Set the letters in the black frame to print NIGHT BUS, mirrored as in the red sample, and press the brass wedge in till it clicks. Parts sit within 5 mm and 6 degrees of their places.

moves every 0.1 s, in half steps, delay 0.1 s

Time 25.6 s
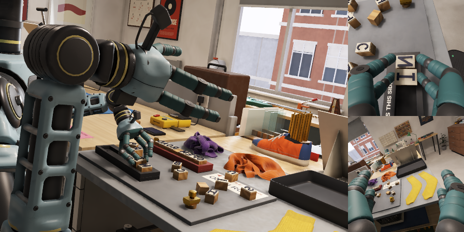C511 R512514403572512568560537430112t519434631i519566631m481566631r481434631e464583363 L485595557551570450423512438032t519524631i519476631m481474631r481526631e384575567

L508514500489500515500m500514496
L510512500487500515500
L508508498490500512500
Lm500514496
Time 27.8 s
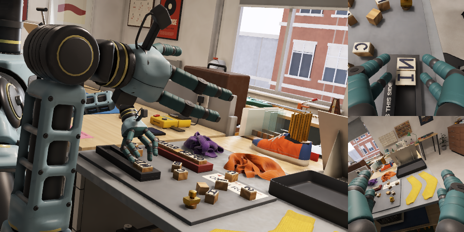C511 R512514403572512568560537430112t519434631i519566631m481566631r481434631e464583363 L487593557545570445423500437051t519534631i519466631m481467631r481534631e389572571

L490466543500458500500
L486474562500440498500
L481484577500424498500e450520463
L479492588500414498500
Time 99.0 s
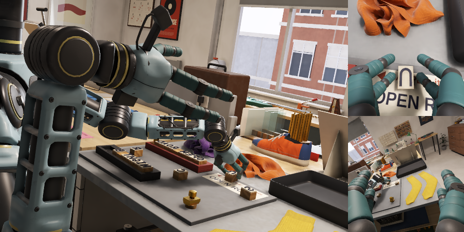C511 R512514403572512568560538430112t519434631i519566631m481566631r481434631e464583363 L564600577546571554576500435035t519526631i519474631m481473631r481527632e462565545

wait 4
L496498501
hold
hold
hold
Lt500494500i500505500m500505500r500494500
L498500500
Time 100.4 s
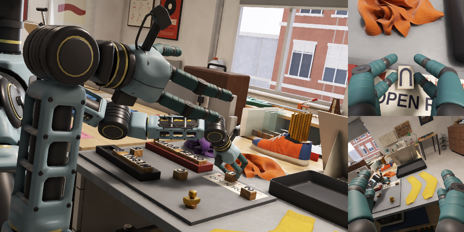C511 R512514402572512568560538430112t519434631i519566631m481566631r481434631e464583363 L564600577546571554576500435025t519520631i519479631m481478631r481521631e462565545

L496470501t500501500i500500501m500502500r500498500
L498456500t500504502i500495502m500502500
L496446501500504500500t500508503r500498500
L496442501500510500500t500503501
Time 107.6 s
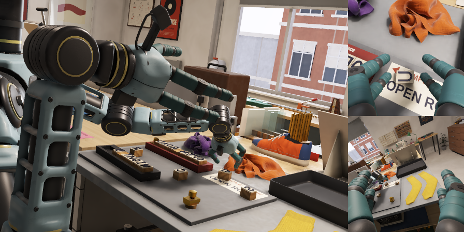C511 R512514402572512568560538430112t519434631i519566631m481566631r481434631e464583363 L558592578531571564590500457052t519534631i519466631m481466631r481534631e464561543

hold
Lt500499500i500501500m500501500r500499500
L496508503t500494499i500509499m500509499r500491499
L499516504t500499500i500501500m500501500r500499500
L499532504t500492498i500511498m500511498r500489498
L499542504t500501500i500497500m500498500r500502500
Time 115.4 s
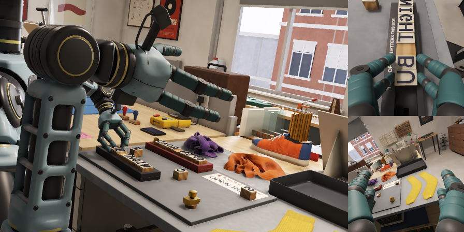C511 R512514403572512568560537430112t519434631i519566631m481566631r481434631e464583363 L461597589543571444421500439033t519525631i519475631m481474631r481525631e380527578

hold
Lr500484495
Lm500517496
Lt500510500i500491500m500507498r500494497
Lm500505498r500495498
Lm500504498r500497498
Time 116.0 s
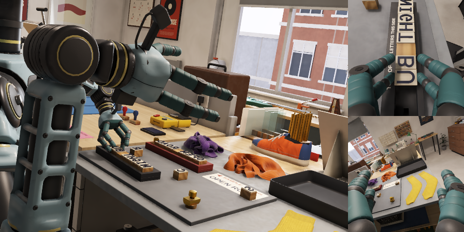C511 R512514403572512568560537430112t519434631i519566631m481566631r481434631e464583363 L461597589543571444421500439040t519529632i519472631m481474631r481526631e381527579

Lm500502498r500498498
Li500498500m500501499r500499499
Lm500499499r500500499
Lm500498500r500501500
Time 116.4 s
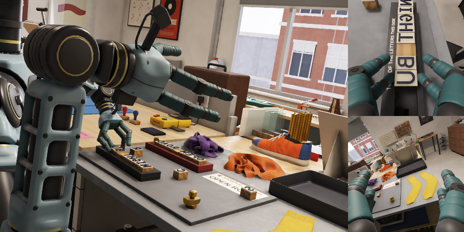C511 R512514403572512568560537430112t519434631i519566631m481566631r481434631e464583363 L461597589543571444421500439051t519534631i519467631m481473630r481527630e381527579

Lm500497500r500502500
L498496498m500496501r500503501
L498490498m500495501r500505501
L498480498m500495501r500505501
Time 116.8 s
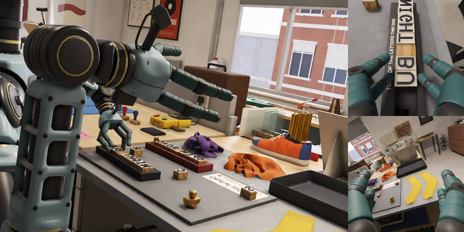C511 R512514403572512568560537430112t519434631i519566631m481566631r481434631e464583363 L461597589543571444421500439052t519534631i519467631m481471630r481528630e381527579

L498470498r500504501
L498454498
L500438498
L500414498r500501500
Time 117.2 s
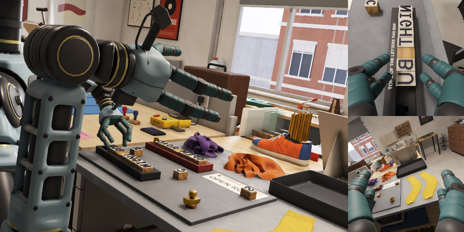C511 R512514403572512568560537430112t519434631i519566631m481566631r481434631e464583363 L461592589543571444421500439052t519534631i519467631m481466631r481533631e379526578

L500388498
L497394496
L497426496498500500500
hold
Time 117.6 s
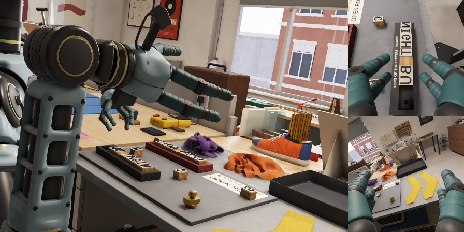C511 R512514403572512568560537430112t519434631i519566631m481566631r481434631e464583363 L461576589543571444421500439052t519534631i519467631m481466631r481534631e376523576

hold
L498496500
hold
hold
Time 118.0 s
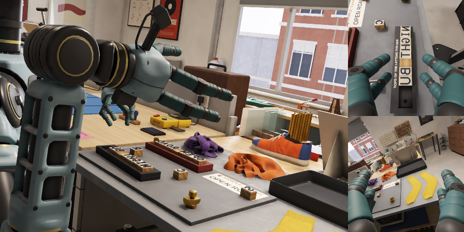C511 R512514403572512568560537430112t519434631i519566631m481566631r481434631e464583363 L461573589543571444421499439052t519534631i519467631m481466631r481534631e376522576

L502502498500500502500
L510508500503500505500
L523516502507500513500
L539526502510500520500e541522522
L558534505516496527500e561534530
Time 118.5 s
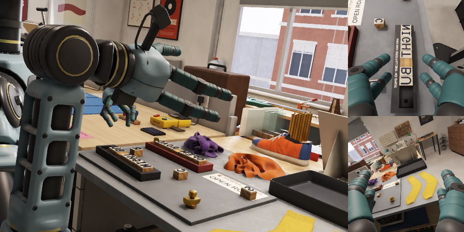C511 R511514403572512568560537430112t519434631i519566631m481566631r481434631e464583363 L463575589541572445421498439052t519534631i519467631m481466631r481534631e378523577

L579540508521492533500e580546535
L600540510529484535500e597554534
L623538512535474532500
L647530509540462527500
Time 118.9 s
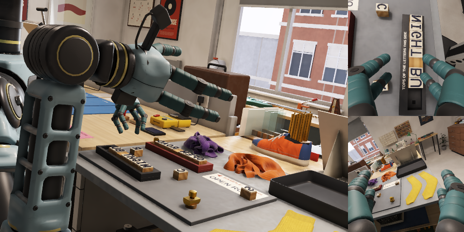C511 R512514403572512568560537430112t519434631i519566631m481566631r481434631e464583363 L474581591529584453424491436052t519534631i519467631m481466631r481534631e389530582

L668518505543450520500
L685504495543436510500
L699488484543424500500e664564473
L703474467538416486500e666568452
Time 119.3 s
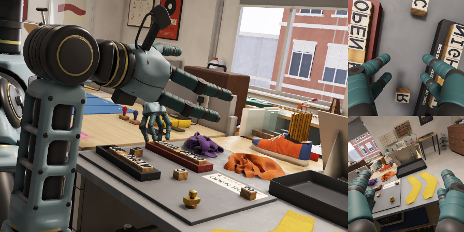C511 R512514403572512568560537430112t519434631i519566631m481566631r481434631e464583362 L495586593524594475439495421052t519534631i519466631m481466631r481534631e412540584

L702466449530408476500e664564432
L692466429522406467500e658558413
L680470411516410460500e648554395
L665474389511416455500e633548381
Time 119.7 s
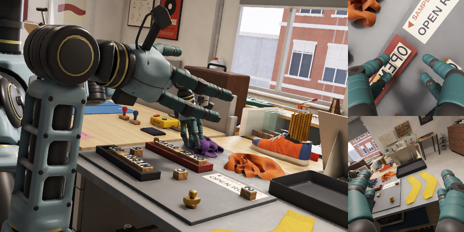C511 R512514403572512568560537429112t519434631i519566631m481566631r481434631e464583363 L527583589533594506480513403052t519534631i519466631m481466631r481534631e438550575

L648478374507426454500e617540372
L628478364505434452500e598532370
L606476360503444453500e580526372
L587474364501454455500e563518379
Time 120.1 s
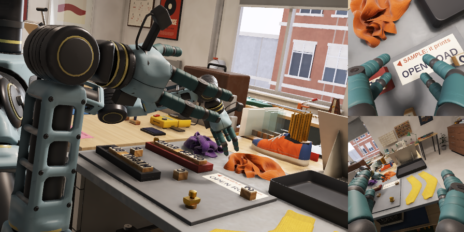C511 R512514403572512568560538430112t519434631i519566631m481566631r481434631e464583363 L557578570546583531533517407052t519534631i519466631m481466631r481534631e459557556

L566474374500462459500e549512390
L551476388499470464500e536508405
L535478409498478472500e525504423
L521484434498484480500e517500443
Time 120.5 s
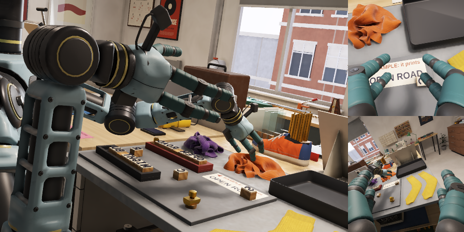C511 R512514402572512568560538430112t519434631i519566631m481566631r481434631e464583363 L570574550554572543557506418052t519534631i519466631m481466631r481534631e468559538

L512488459499492486500e509500465
Le504502481
hold
hold
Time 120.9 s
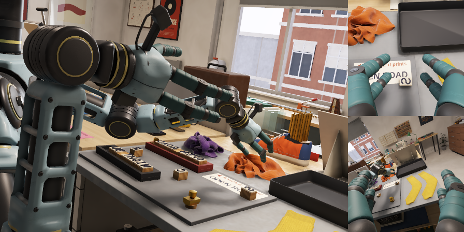C511 R512514402572512568560538430112t519434631i519566631m481566631r481434631e464583363 L573572541558567546562500422052t519534631i519466631m481466631r481534631e470560531

L496498501500500500500
hold
L496500501t500498500i500502500m500502500r500498500
L496508503t500495499i500507499m500507499r500493499
L496518503t500498500i500501500m500502500r500498500
L497538505
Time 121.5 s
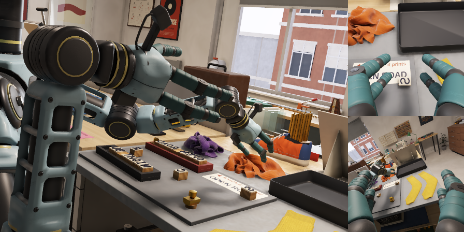C511 R512514402572512568560538430112t519434631i519566631m481566631r481434631e464583363 L573572540558567546562500422049t519533631i519468631m481468631r481533631e470560530

L497560505t500501500i500498500
L497576505
L497582505
L497580505
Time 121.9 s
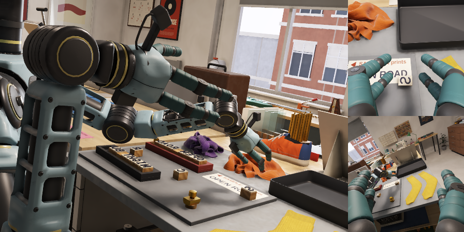C511 R512514402572512568560538430112t519434631i519566631m481566631r481434631e464583363 L573581541558567546562500422048t519532631i519468631m481469631r481531631e468563530

L496578503
L496570503500500500500
L496562501
L496546501
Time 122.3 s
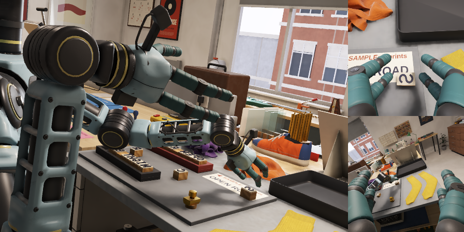C511 R512514402572512568560538430112t519434631i519566631m481566631r481434631e464583363 L573593541558567547563500422048t519532631i519468631m481469631r481532631e466568529

L496530501
hold
hold
hold
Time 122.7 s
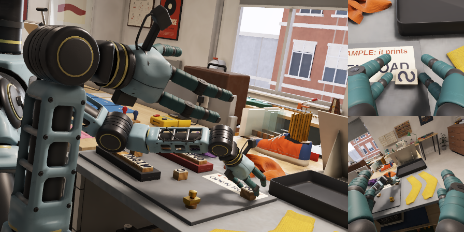C511 R512514402572512568560538430112t519434631i519566631m481566631r481434631e464583363 L573600541558567547563500422048t519532631i519468631m481469631r481532631e465569529

L498500500
hold
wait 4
L495498505
hold
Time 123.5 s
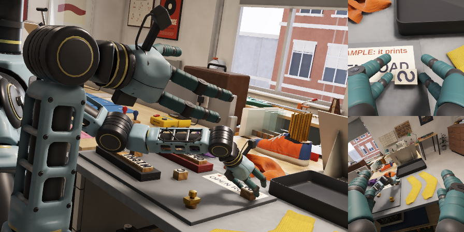C511 R512514402572512568560538430112t519434631i519566631m481566631r481434631e464583363 L573600541558567547562500422048t519532631i519468631m481469631r481532631e465569528

hold
hold
hold
Lt500495500i500505500m500505500r500495500
L498500500
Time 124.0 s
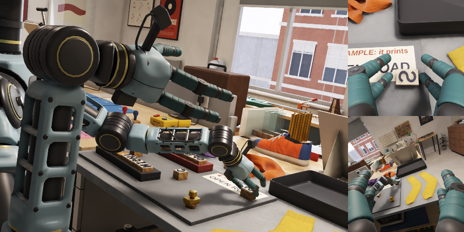C511 R512514402572512568560538430112t519434631i519566631m481566631r481434631e464583363 L573600542558567547563500422048t519532631i519468631m481469631r481532631e465570529

Lt500495500
L498498500t500496500i500505500m500504500r500495500
L496492503t500491498i500514497m500514497r500486497
L496484503t500481494i500529489m500529489r500471489e504490507
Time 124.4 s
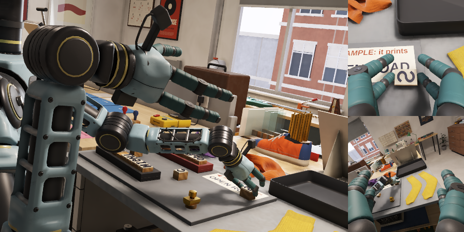C511 R512514402572512568560538430112t519434631i519566631m481566631r481434631e464583363 L573600542558567547563500422036t519526631i519474631m481473631r481527631e465570529

L496470503t500476490i500536482m500539481r500462481
L496456503t500505502i500492502m500501500r500499500
L489446504500502500500t500514505
L480442510500506500500
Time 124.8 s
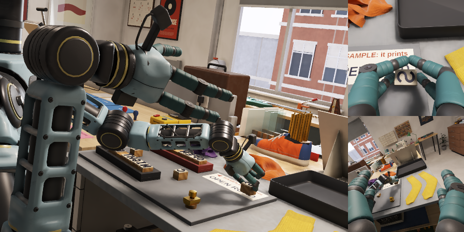C511 R512514402572512568560538430112t519434631i519566631m481566631r481434631e464583363 L573596542558567547562500422000t519510626i519497623m481475631r481525631e466568530

L461448518500514500500m500503500
L441456530500522502500r500497500
L415468544502532502500m500504500r500496500
L393480554502540502500e401554604
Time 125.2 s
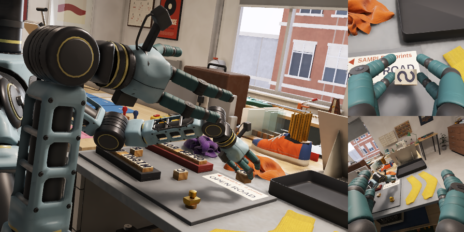C511 R512514402572512568560538430112t519434631i519566631m481566631r481434631e464583363 L568588544560567543557500418032t519524631i519476631m481473631r481527631e462571536

L379490559504546501500m500504499r500495499e380548612
L371494561504548501500m500505499e367532611
L371496559504550501500r500495499
L371498559505550503500r500494499
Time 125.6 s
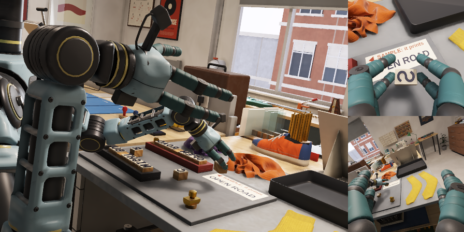C511 R512514403572512568560538430112t519434631i519566631m481566631r481434631e464583363 L548586554570567527534502406033t519524631i519476631m481474632r481526632e444579553

L371498559505550503500m500506499
L371498559504550501500
L371496557504550501500m500506498
L373496556504550501500m500507498r500493498
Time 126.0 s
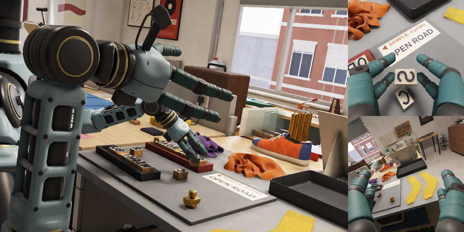C511 R512514403572512568560538430112t519434631i519566631m481566631r481434631e464583363 L528586563574567509507505400033t519524631i519476631m481474632r481526632e420578567

L374494554504550499500
L375494556504550499500e379480498
L375494558504548499500m500507498r500492498
L371496561504548499500m500508498
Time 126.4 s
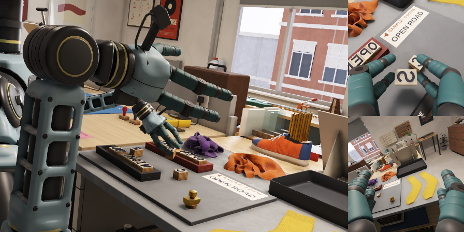C511 R512514403572512568560538430112t519434631i519566631m481566631r481434631e464583363 L508586572574567489480507402033t519524631i519476631m481474631r481526631e396572573

L372498563504548499500
L370498563504548499500
L370498563504550497500m500509498r500491498
L370498561504550497500
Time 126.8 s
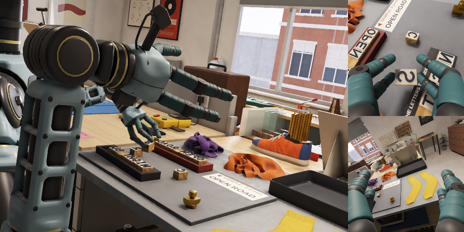C511 R512514403572512568560538430112t519434631i519566631m481566631r481434631e464583363 L490585580570567474458509410033t519524631i519476631m481474631r481526631e385574567

L370500561504550497500
L371500561504548497500
L384502554502542500500m500510498r500490498
L403504544502536500500e487468515
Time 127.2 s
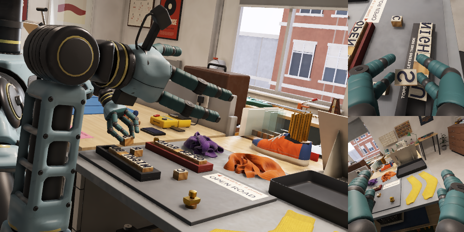C511 R512514403572512568560538430112t519434631i519566631m481566631r481434631e464583363 L469585590562566457435512425033t519524631i519475631m481474631r481526631e381574566

L429508533500528500500e485466515
L451510522500518500500e484470511
L472510512500510500500m500511498r500489497
L487508505
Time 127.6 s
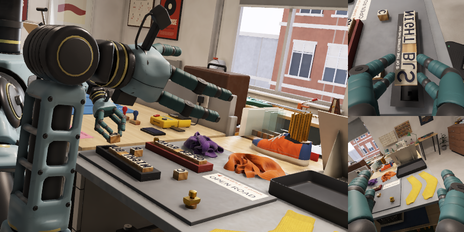C511 R512514403572512568560537430112t519434631i519566631m481566631r481434631e464583363 L455587596554566447423512437033t519524631i519475631m481474631r481526631e379570568

hold
hold
Lm500512497r500489497
Lr500488497
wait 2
Lm500513497
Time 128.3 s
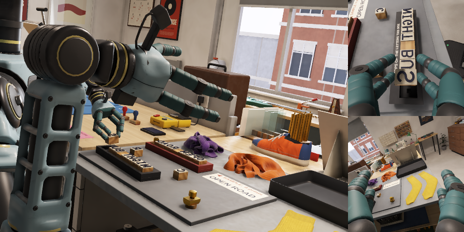C511 R512514403572512568560537430112t519434631i519566631m481566631r481434631e464583363 L455588596553566447422512438033t519524631i519475631m481474632r481526631e378569568

hold
L499498496m500513496r500487497
hold
Lm500514496
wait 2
L497506496r500486496
L497514495
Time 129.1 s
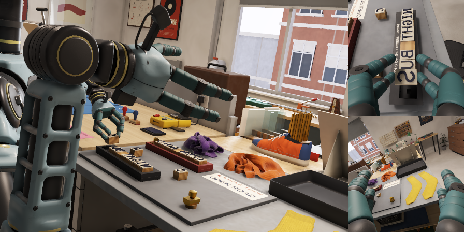C511 R512514403572512568560537430112t519434631i519566631m481566631r481434631e464583363 L455588596553566447422512438033t519524631i519475631m481475631r481526631e378569568

L499520494m500514496
L499522494r500485496
L499520496502500500500
L498518498
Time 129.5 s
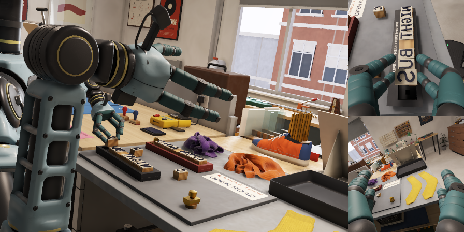C511 R512514403572512568560537430112t519434631i519566631m481566631r481434631e464583363 L455591595553566447422512438033t519524631i519475631m481475631r481526631e378570567

L497514496m500515496
L495510497
L495510497r500484496
L497510496498500500500
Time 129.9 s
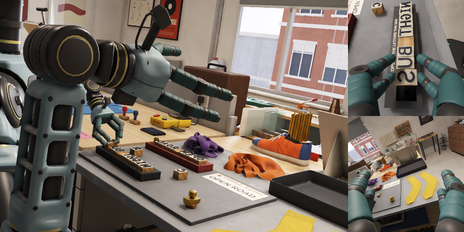C511 R512514403572512568560537430112t519434631i519566631m481566631r481434631e464583363 L455593595553567447422513438033t519524631i519475631m481475631r481526631e377571566

L502514500495500507500
L506514501490500512500
L508514498487500517500m500516495
L509510496489500515500r500484495
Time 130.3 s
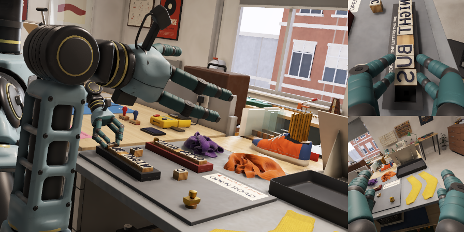C511 R512514403572512568560537430112t519434631i519566631m481566631r481434631e464583363 L455595595552567446422511438033t519524631i519475631m481474631r481525631e378570567

hold
L504502497497500505500m500517495
hold
hold
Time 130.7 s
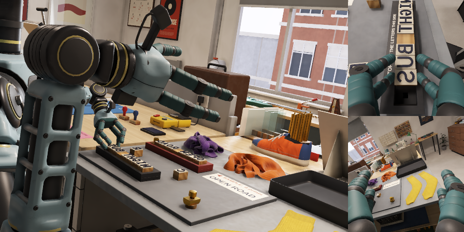C511 R512514403572512568560537430112t519434631i519566631m481566631r481434631e464583363 L456597595546567442422501438033t519524631i519475631m481474631r481525631e381569569

Lr500483495
Lm500517495
Lt500510500i500490500m500507497r500493497
Lm500506497r500495497
Lt500508500m500504497r500496497
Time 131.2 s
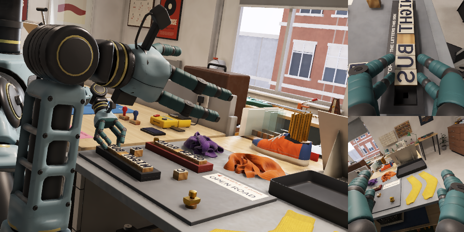C511 R512514403572512568560537430112t519434631i519566631m481566631r481434631e464583363 L456597595546567442422501438040t519529631i519472631m481474631r481526631e381568570

Li500496500m500503498r500497498
Lm500501499r500499499
Lm500500499r500500499
Lm500499500r500501500
L498498498m500498501r500502500
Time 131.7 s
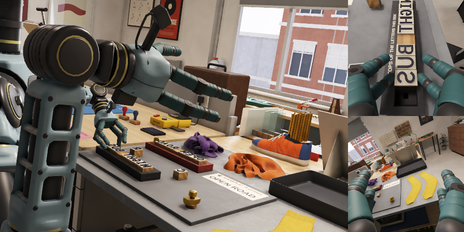C511 R512514403572512568560537430112t519434631i519566631m481566631r481434631e464583363 L456597595546567442422501438051t519534631i519466631m481473629r481527630e381568570

L498494498m500497501r500503501
L498488498m500495501r500505501
L500480498m500495501r500505501
L500470498r500504501
